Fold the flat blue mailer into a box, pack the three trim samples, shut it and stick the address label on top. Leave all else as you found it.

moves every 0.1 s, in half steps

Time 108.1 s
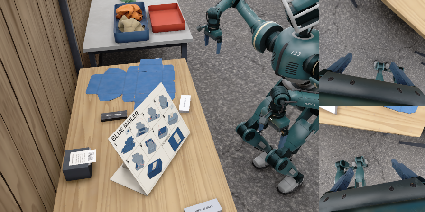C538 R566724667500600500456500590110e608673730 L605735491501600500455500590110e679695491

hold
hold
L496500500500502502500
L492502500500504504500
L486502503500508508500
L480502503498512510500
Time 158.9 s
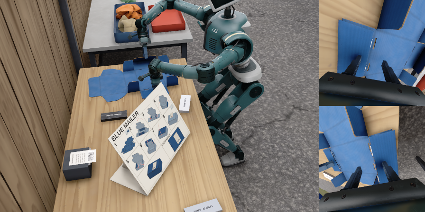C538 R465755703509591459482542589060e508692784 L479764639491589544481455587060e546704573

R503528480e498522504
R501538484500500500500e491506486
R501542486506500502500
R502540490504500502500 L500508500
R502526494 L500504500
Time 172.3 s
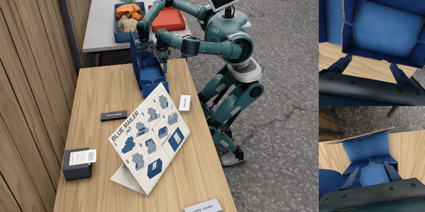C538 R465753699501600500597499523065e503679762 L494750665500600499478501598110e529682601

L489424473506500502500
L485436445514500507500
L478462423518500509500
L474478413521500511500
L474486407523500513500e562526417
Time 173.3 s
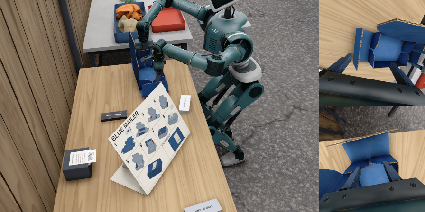C538 R465753699501600500597499523065e503679762 L482737628482590539483458589110e556693568

L464572464546504506500
L465578476544504504500
L474580495534502498500
L483574513522500491500
L489546515
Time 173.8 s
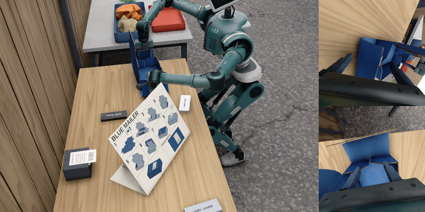C538 R465753699501600500597499523065e503679762 L475756623483571568484430570110e556711566

L494516504502500498500
L498502500
hold
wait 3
L498504500
Le500496500
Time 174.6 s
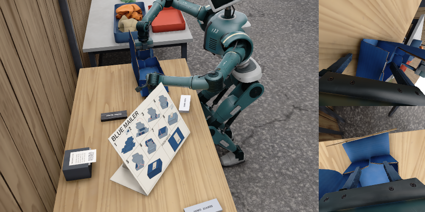C538 R465753699501600500597499523065e503679762 L474758624484571569484429569110e555712567

hold
hold
hold
L489504525
L482502545498500500500
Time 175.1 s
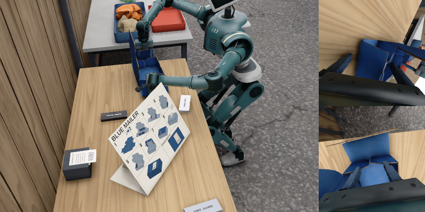C538 R465753699501600500597499523065e503679762 L473759626483571569484429569110e554711567

L486490545488500505500
L493476530476498509500
L497470528469498514500e492446506
Re500502498 L498472532467498514500
L496472536471496515500
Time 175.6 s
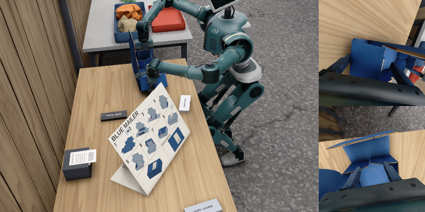C538 R465753699501600500597499523064e503679762 L472753635476582551488445583110e550701570

L492476540475496517500
L492482542481496519500
L492482544489498521500
L494486542497500520500
L496492536503504518486
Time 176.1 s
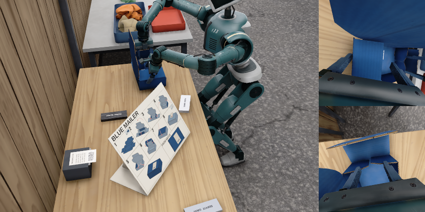C538 R465753699501600500597499523064e503678762 L470747647459583537495457590110e546693574

L499498516509506516500
L500502496511504512477
L499506486506502508500
L499508486502502502480
L497512486496498498500
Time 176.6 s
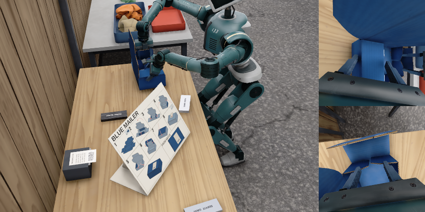C538 R465753699501600500597499523064e503678762 L470748646453577543502452588074e550696571

L495514488490494496482
L496514490482492495500
L496512492476488493494
L494512496470486491500
L494510498468484492500
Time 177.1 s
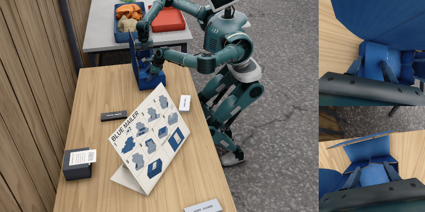C538 R465753699501600500597499523064e503678762 L470751644454585523492470595054e545691576

L492512498468484492500
L494514498468484492494
L496520498470486493500
L496528496476488495492
L498534492486492497500
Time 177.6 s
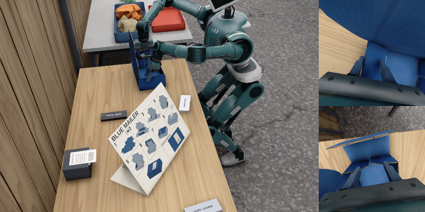C538 R465753699501600500597499523064e503678762 L469754643458590492477499597042e535685589

L500538496498498498491e492508506
L500538494
L500540496502502498492
L500540494500500498494
L502540496500500498489
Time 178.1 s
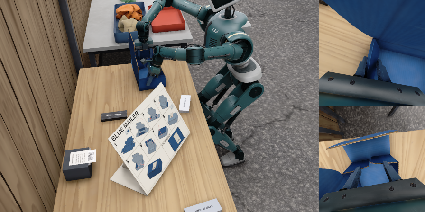C538 R465753699500600500597500523064e503678762 L469762641458590490477500597028e534688589

L502530492
L501514488500500498480
L502506490
L502500494
L500498496
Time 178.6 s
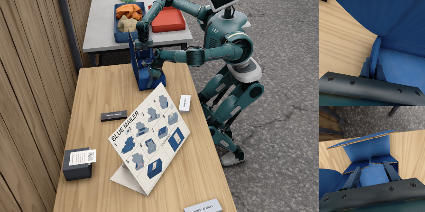C538 R465753699500600500597500523064e503678762 L470765639459591490477500597012e534689588

L500498496
L500502496500500500497
L498510498500500500497
L498518498
L498528498
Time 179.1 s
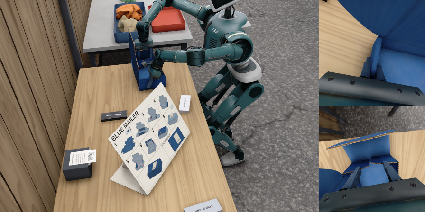C538 R465753699500600500597500523064e503678762 L470765639458590490477500597010e535690587

L498536498
L500542498
L500542498
L500546498500500496504
hold
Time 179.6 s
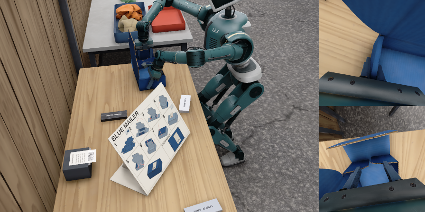C538 R465753699500600500597500523064e503678762 L470767639459591490477500597014e534691588

hold
hold
R498476502500502500540
R498434502500498502540
R494422506496478504540
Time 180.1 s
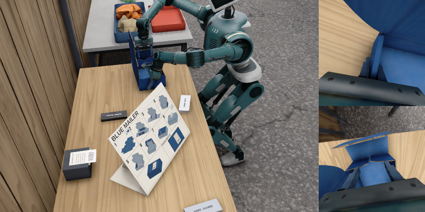C538 R465746699500600500597500523075e504676763 L470768639461592491477499597014e534691588

R495446514492456506535
R493470520486438509500
R491484520484424511500e515512555
R491492522484420511500
R493492520484420511500
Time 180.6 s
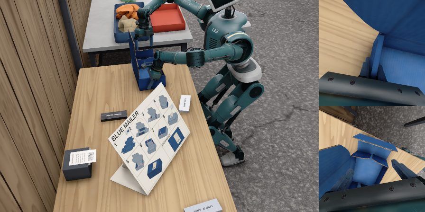C538 R464736705495599486567514573110e508677776 L470768639461592491477499597014e534691588

R491496520484420511500
R489498521483420513500
R479504523477422517500e510538542
R469512524471428521500e512542541
R461526522465438520500
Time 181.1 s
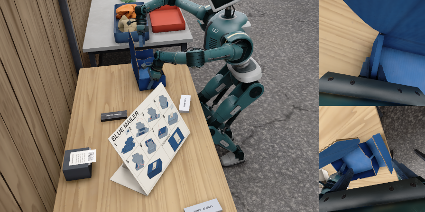C538 R461736710499594466506534594110e511687787 L470768639461592491477499597014e534691588

R459544518463450514500
R461566514458470502500
R464580506455488488500
R474586493469498481500
R487578479483500481500
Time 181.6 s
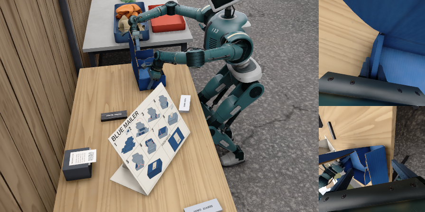C538 R452753714512573433480568571110e509707789 L470768639461592491477500597014e534691588

R495548482493500488500
hold
R496504498
hold
R500504496
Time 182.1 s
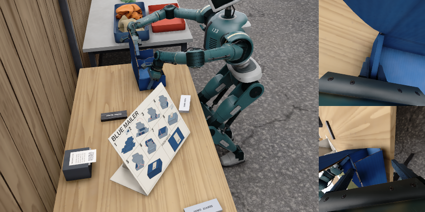C538 R451759711516571431484571569110e507710786 L470768639461592491477499597014e534691588

R507504478
R514504459502502500500e498490496
R514492461510502510500e498474500
R509478474519502519500e502460504
R509472476521502523500
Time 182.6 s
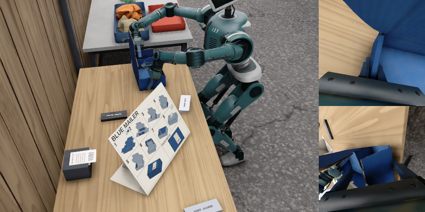C538 R455757704509577436479564574110e507705787 L470768639461592491477499597014e534691588

R511474469521502525500
R510476465521504527500
R510480461517504527500
R510482459509504524500
R512486457501502522500
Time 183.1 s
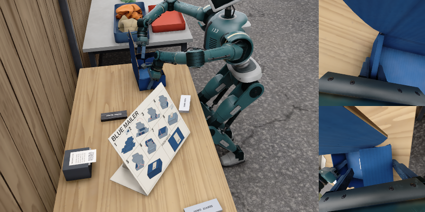C538 R458750696489585449469545583110e508694785 L470768639461592491477499597014e534691588

R512490459495498518500
R510494465489496515486e502492500
R503498484486496511500e509504516
R496504504486496507473e513518527
R493508512
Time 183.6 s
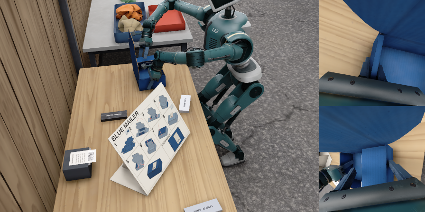C538 R461748689477579443460546579095e509694787 L470768639461592491477499597014e534691588

R491510512498498500477
R490512510504502500500
R490514508510506502482
R490514506520508503500
R490516504526512505495
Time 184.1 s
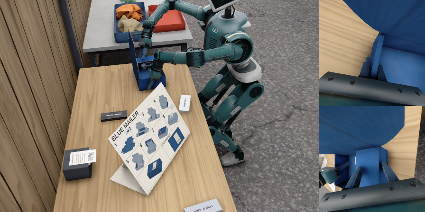C538 R459750692473581448461541583056e509693787 L470768639461592491477499597014e534691588

R490516502530514507500
R492514500532516506500
R492514498532516506500e483460443
R492516498532516506494
R492522502530514507500
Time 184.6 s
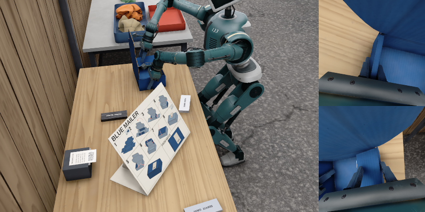C538 R457753692462590478472512595049e505684773 L470768639461592491477500597014e534691588

R492530504524512505491
R492532506514508501500
R496536506506502500492
R494538508
R496538506500500498493
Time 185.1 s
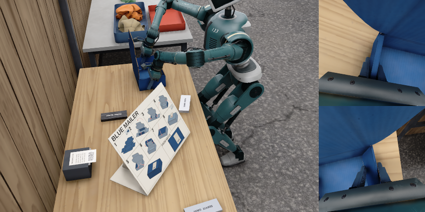C538 R457761694458590491477499597033e502684767 L470768639461592491477499597014e534691588

R494536508500500498494
R494538510500500498490
R495530512
R495516514502502498485
R495508512
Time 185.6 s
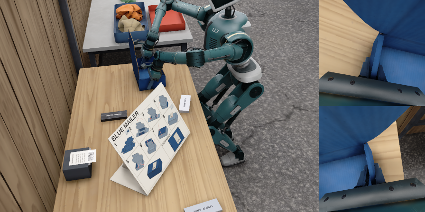C538 R456765695458590490477501597017e502687768 L470768639461592491477499597014e534691588

R496504510
R496500508
R494500508502500500500
R494502506502500500497
R494510506
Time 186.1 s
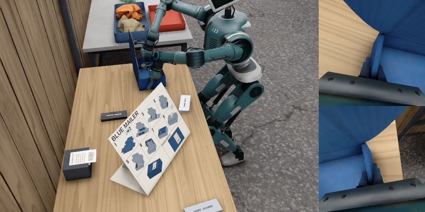C538 R456766696459591490477500597010e502687769 L470768639461592491478499597014e534691588

R494518506
R494528506
R494538506
R494544506
R496544506
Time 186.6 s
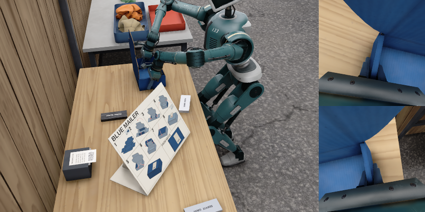C538 R456767696457590490477500597009e502688768 L470768639461592491477500597014e534691588

R496546506502502496505
R496546506
hold
hold
hold
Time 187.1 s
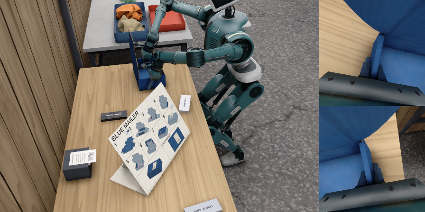C538 R456769697460591491478500597014e501689768 L470768639461592491477500597014e534691588

R492536504500500504500
hold
hold
R492494504500500504526 L496486494498498504526
R492450504e512468509 L498440494
R494408504e521450515 L500398496
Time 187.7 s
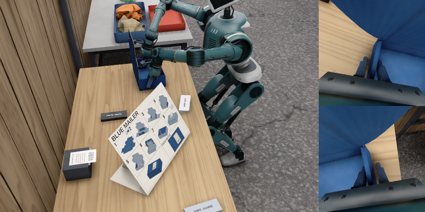C538 R455762697460591491478500598031e502686769 L470760638461591491477500597031e535689587

R506394506498502504487 L514388497500496506540
R515418523492518492500 L527414489510476506540e535454480
R524442543485534483500 L545442484522454507540
R533456557483546477500 L559454479528442509500
R539464564481550475500 L565458477528440509500
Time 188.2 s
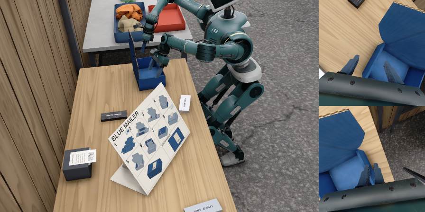C538 R460744706467594491501510600014e510678779 L479741635458590491450485585072e546679580

R543464572481552475500 L565460475530440507500
R548462578481552473500 L559462475530440507500
R543464572485554473500 L545468470528440507500e551492470
R537470562491554472500 L530476465528440507500
R535472558493554472500e531496531 L512486459530440507500
